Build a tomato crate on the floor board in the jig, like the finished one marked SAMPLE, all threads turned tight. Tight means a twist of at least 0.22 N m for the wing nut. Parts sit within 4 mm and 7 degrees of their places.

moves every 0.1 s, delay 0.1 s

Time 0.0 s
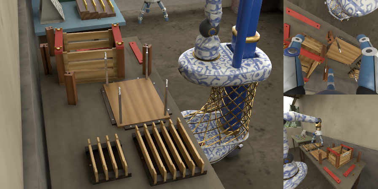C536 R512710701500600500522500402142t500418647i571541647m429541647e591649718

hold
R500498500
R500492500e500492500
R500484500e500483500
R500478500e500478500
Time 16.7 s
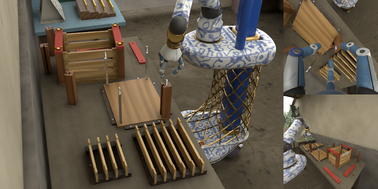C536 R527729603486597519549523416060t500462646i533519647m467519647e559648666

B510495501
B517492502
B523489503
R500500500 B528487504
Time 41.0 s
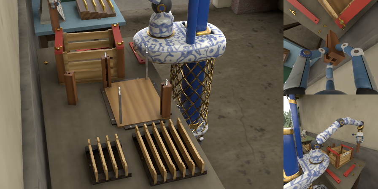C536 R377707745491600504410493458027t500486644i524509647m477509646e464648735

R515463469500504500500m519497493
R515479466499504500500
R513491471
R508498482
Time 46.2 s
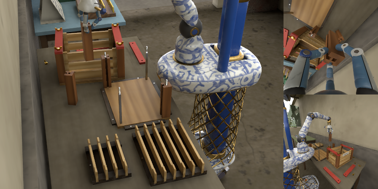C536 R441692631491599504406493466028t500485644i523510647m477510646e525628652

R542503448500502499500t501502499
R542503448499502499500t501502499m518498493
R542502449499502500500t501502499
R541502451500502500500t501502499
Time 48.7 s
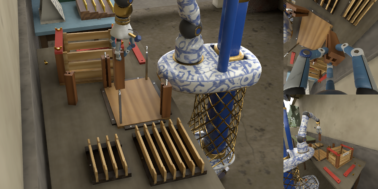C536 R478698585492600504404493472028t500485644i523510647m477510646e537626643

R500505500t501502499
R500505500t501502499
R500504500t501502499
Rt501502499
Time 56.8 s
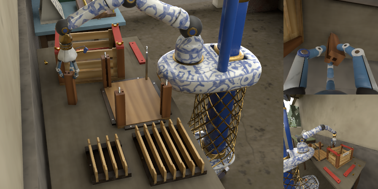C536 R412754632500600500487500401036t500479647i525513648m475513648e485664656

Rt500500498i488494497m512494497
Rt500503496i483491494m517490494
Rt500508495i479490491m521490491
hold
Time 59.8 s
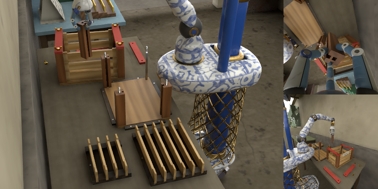C536 R434696648498600501429498570027t500486644i525510647m479510646e517632654

R533490531501537499500t501503499
R535492533501537499500t501503499
R534494533500535499500t501503499
R533496532500532499500t501503499
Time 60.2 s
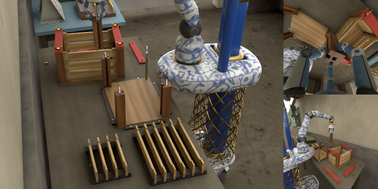C536 R448691661499600502477498597028t500485644i525510647m479510646e531625658

R526498525501524499500t501503499
R518499517501516499500t501503499
R508499508501508499500t501503499
R502499503t501503499
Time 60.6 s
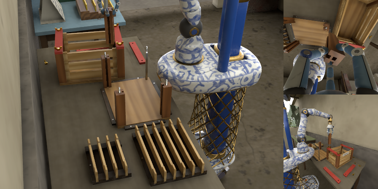C536 R460691672500600502514498599028t500485644i525510647m479510646e541622661

Rt501503499
Rt501503499
Rt501503499
Rt501502499 B494504500
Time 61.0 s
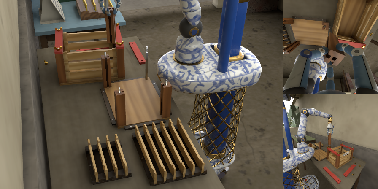C536 R460690672501600503516497599028t500485644i525510647m479510646e541622662

Rt501502499i476493490m518498493 B485509500
Rt501502499 B476515500
R502498499500500501500t501502499 B469519500
Rt501502499 B465521500
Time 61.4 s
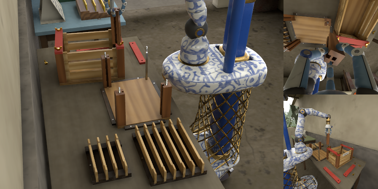C536 R469691670501600503516497599028t500485644i525510647m479510646e547622660

R501499500t501502499i476494489 B465521501
Rt501502499 B468520501
Rt501502499 B474516500
Rt501502499 B483510500
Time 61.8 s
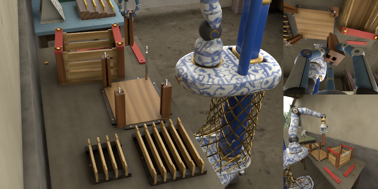C536 R485690665500600503516497599028t500485644i525510647m479510646e564622655

Rt501502499
Rt501502499
Rt501502499
Rt501502499
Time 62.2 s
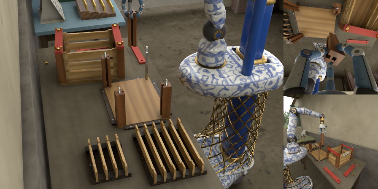C536 R488691664500600503516497599028t500485644i525510647m479510646e569622654

Rt501502499
Rt501502499
Rt501502499
Rt501502499
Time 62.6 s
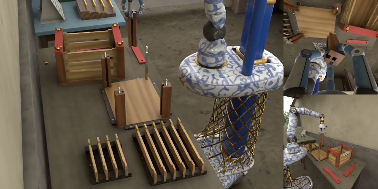C536 R488690664500600503516497599028t500485644i525510647m479510646e569622654

Rt501502499
Rt501502499
R501500501500502500500t501502499
R503500502500507500500t501502499
R507501505500513500500t501502499i475494489
R511502508500521500500t501502499
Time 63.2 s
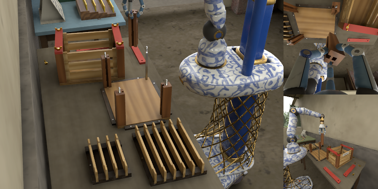C536 R489691665500600503523497597028t500485644i525510647m479510646e569622654

R513503510500527500500t501502499
R515504512500532500500t501502499
R517505513500534500500t501502499
R518505513500534500500t501502500
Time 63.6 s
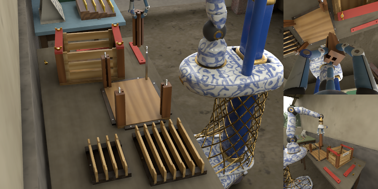C536 R495693669501600502561498579028t500485644i525510647m478510646e573621655

R517504512500534499500t501502500
R515504511500531499500t501502499
R513503510500527500500t501502499
R510502507500520500500t501502499
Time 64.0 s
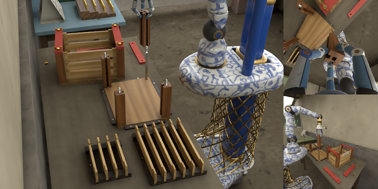C536 R502695674502600501591498542028t500485644i525510647m478510646e579621657

R506501505500512499500t501502499
R502500502500505499500t501502499
Rt501502499m519499493
R500499500501500500500t501501499
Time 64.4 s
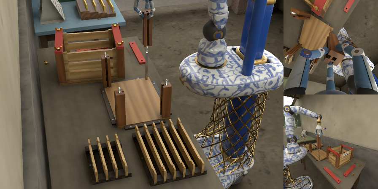C536 R504695676503600500596497527028t500485644i525510647m478510646e581621657

Rt501501499
R500500500500500500500t501502500
Rt501502500
Rt501502500
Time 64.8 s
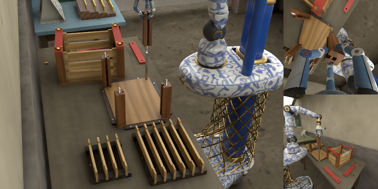C536 R504696676503600501596497527028t500485644i525510647m479510646e581621657

Rt501502499
Rt501502499
R500502500500501500500t501502499
R500504500501502500500t501501499
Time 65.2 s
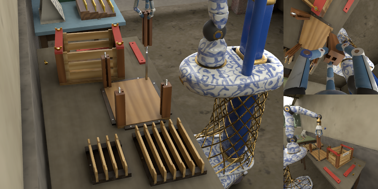C536 R504696676503600501596497527028t500485644i525510647m479510646e581621657

R499504500501503500500t501501499
R499504500t501502499
R500504500500501500500t501502500
R500504500t501502500
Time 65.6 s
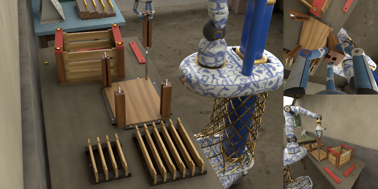C536 R504698676503600502597497524028t500485644i525510647m479510646e580621657

R500505500t501502499
R500505500t501502499
R500504500t501501499
R500503500t501501499
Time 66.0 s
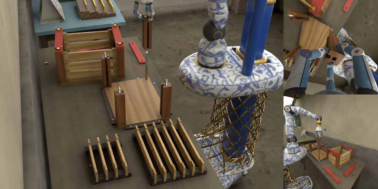C536 R504700676503600502597497524028t500485644i525510647m479510646e580621657

R500502500t501502499
Rt501502499
Rt501502500
Rt501502500
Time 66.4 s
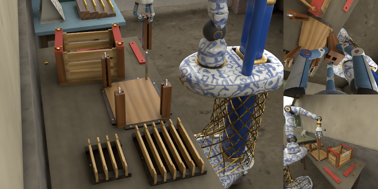C536 R504701676503600502597497524028t500485644i525510647m479510646e580621657

R500502500t501502499
R500511500t501502499
R500521500t501501499
R500532500t501501499
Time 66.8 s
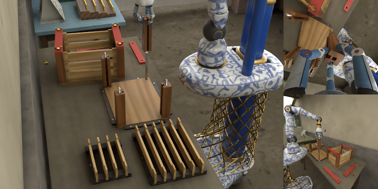C536 R504704676503600502597497524028t500485644i525510647m479510646e579621657

R500539500t501502499
R500543500t501502499
R500543500t501502500
R499543500t501502500
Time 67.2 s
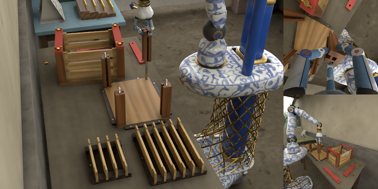C536 R504722676503600502597496524028t500485644i525510647m479510646e573621656

R500543500t501502499
R500543500t501501499
R500540500t501501499
R499531500t501502499
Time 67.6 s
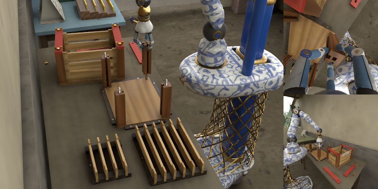C536 R504741676503600502597496523028t500485644i525510647m479511646e561624655

R499521499t501502500
R500514499t501502500
R500509500t501501499m518497493
R500505500t501502499i475494489
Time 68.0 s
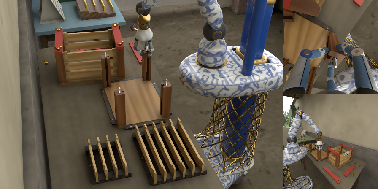C536 R504750676503600502597497524028t500485645i525510647m479511647e554627654

Rt501502499
Rt501502499
Rt501502499
R500500500t501502499
Rt501502499
Rt501502499
Rt501502500
Rt501502500
Rt501502499m518496493
Rt501502499
Rt501502499
Rt501502499i479494491m515495494
Rt500501500i491498497m507499498
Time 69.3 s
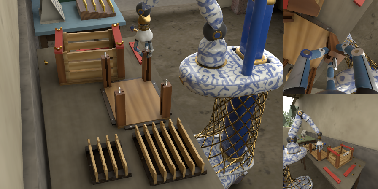C536 R504750676503600502597497524028t500485644i524510647m479511646e553627654

Rt500499500i500501500m500501500
Rt500499500i501501500m499501500
Rt500498500i501501500m499501500
Rt500497500i501501500m498501500
Rt500495500i503502499m496503500
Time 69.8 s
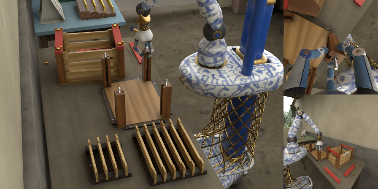C536 R504750676503600502597497524032t500483645i527512647m477512646e553627654

Rt500486501i507506499m490507500
Rt500485502i506507500m489508500
Ri503504500m493505500
Rt500495501i499501500m500501500
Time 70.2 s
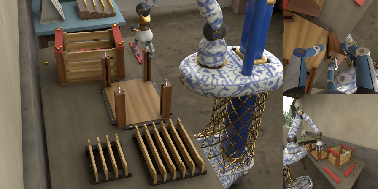C536 R504750676503600502597497524055t500469646i533517647m468518647e553627654

Rt500498500m503499500
Ri498500500
Rt500499500
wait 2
R500489500t500504500i496498500m503498500
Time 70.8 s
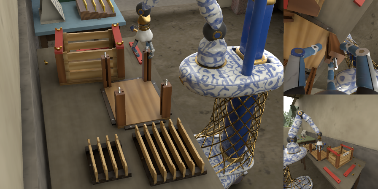C536 R504750676503600502597497524055t500465646i531518647m469518646e553627654

R500476499500499500500t500505500m504497500
R500464499500491500500t500505500i496497500m504497500
R501459497500481500500t500505500i496497500m504498500
R504469489500471500500t500504500i496497500m504498500
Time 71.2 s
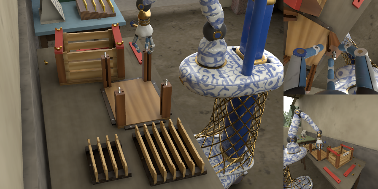C536 R504741676502600502596497529046t500470646i527516647m473516646e560625655

R508483478500465500500t500501500i498499500m502499500
R513490462500462499500t500506498i492496497m508495497
R518492449500462499500t500501500i498499500m501499500
R520494441499466500500t500505499i494497498m506496498
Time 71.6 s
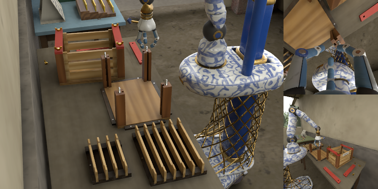C536 R507732667501600503571497570036t500474646i523513646m477513646e572622655

R521497438499471500500t500498501i502501501m498501501
R521498437499474499500m498501501
R521498437499477499500
R522499437499479499500
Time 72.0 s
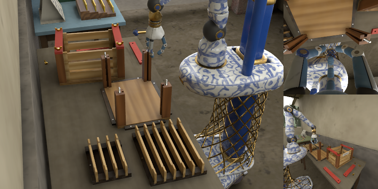C536 R516730641499600504532497595033t500475646i521512646m479512646e581620654

R522500437498480499500
R522501436498476499500
R522502436498472499500
R522505437498470499500
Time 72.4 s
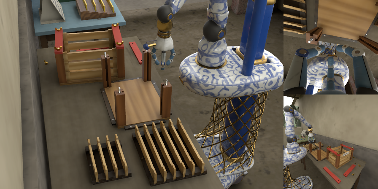C536 R525729614499600503499497600035t500474646i522513646m478513646e581621650

R521507437499469499500
R521510437499467499500
R521514437498466499500
R521518439498466499500
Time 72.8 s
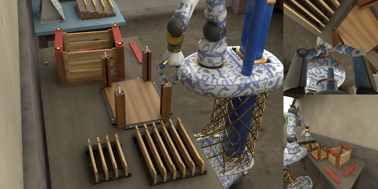C536 R534732587498600503454497589035t500474646i522513646m478513646e573623640

R521521439498465499500
R520525441498464499500
R519529443499463499500
R518533445499462500500
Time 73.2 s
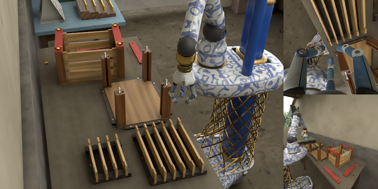C536 R543741562499600501415499553035t500474646i522513646m478513646e564630623

R518537447499462500500
R516539452499464499500
R514539459498467499500
R510531470498475500500
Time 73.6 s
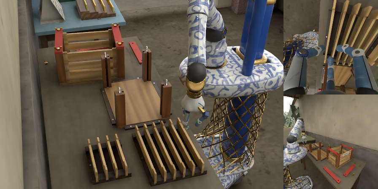C536 R551756539500600502400500500035t500474646i522513646m478513646e557645603

R507521481499483500500
R503512491499492500500
hold
R500501500499500500500
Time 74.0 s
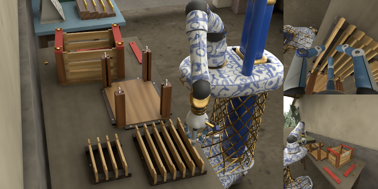C536 R554766530500600501404500473035t500474646i522513646m478513646e555654595

hold
hold
hold
R498504508
R496510517
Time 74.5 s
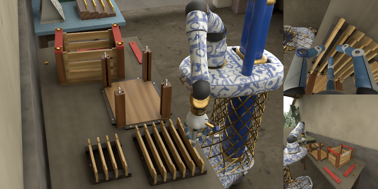C536 R554766530500600500404500473035t500474646i522513646m478513646e555654595

R493515525
R492520529
R494525525
R496528517e491509497
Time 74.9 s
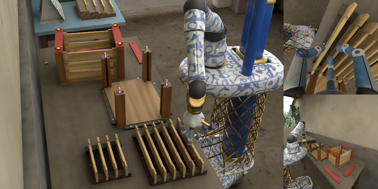C536 R552772540500600500404500473035t500474646i522513646m478513646e553652598

R498525509
R499518503
R500509501
hold
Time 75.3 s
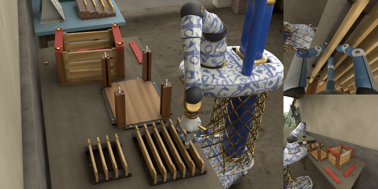C536 R551783544500600500404500473035t500474646i522513646m478513646e550657595

R500500500
hold
hold
hold
Rt500505500i496498500m504498500
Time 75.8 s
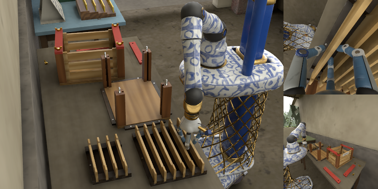C536 R551783544500600500404500473035t500474646i522513646m478513646e550657595

Rt500511500i491495500m509495500
Rt500512500i490495500m510494500
Ri490495500m510495500
Rt500504498i495497497m506497497
